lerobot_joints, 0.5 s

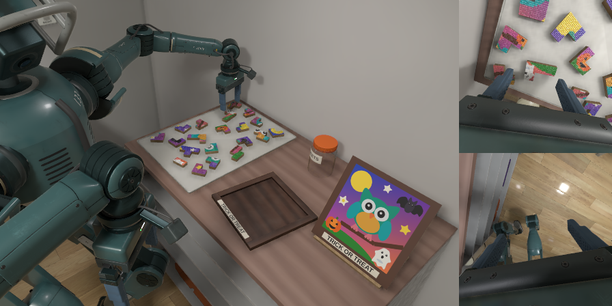R joints 116 58 -94 122 -68 98 -115, 354 -219 251, 0 0 -100, 0 -100 0, 110. L joints 108 93 -118 75 -88 80 -44, 332 650 66, 1 0 -100, -44 -90 -1, 78. Torso joints 296. Base. Camera 566 -532 756, -15 78 -61, 98 20 1
{"right_j1.pos": 116.1, "right_j2.pos": 57.9, "right_j3.pos": -94.0, "right_j4.pos": 122.3, "right_j5.pos": -68.4, "right_j6.pos": 97.8, "right_j7.pos": -114.6, "right_grip.pos": 100, "left_j1.pos": 108.0, "left_j2.pos": 93.0, "left_j3.pos": -117.6, "left_j4.pos": 75.0, "left_j5.pos": -88.2, "left_j6.pos": 79.8, "left_j7.pos": -44.2, "left_grip.pos": 71, "t1.pos": 296.4, "forward.pos": 0.0, "left.pos": 0.0, "turn_left.pos": 0.0}

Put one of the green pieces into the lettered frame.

{"right_j1.pos": 116.1, "right_j2.pos": 57.9, "right_j3.pos": -94.0, "right_j4.pos": 122.3, "right_j5.pos": -68.5, "right_j6.pos": 97.8, "right_j7.pos": -114.6, "right_grip.pos": 100, "left_j1.pos": 106.6, "left_j2.pos": 93.2, "left_j3.pos": -118.6, "left_j4.pos": 74.6, "left_j5.pos": -87.6, "left_j6.pos": 77.5, "left_j7.pos": -43.7, "left_grip.pos": 71, "t1.pos": 296.4, "forward.pos": 0.1, "left.pos": 0.0, "turn_left.pos": 0.0}
